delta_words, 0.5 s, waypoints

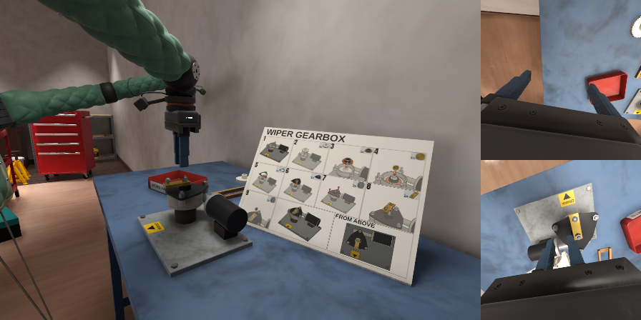R -140 132 562, 0 100 -1, -54 0 84, 25. L -258 61 1186, 0 100 0, 44 0 -90, 110. Camera 1183, 1 22 98, 100 -3 0

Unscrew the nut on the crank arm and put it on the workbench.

R left 4 down 19 away 44 cw 54 L right 0 tipaway 0
